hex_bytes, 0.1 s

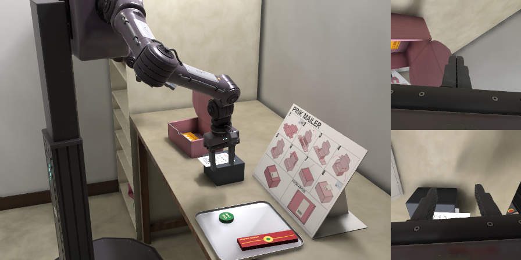R 87 713 1414, 5 100 7, -89 8 -45, 58. L -103 635 2031, 81 59 -7, 39 -44 81, 0. Base. Camera 827, 0 38 92, 100 0 0

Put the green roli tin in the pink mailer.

91487D8007D580C80177F800800800800800800F47800800800
